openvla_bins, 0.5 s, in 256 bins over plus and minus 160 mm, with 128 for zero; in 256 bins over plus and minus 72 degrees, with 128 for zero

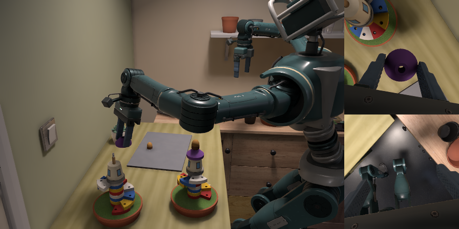R 330 -201 1409, 1 93 38, 59 -31 74, 110. L -164 84 988, -20 95 25, -53 -32 79, 52. Base. Camera 649, -1 -93 -38

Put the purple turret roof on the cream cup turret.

128 128 128 128 128 128 255 124 119 60 128 107 120 98 128 128 128
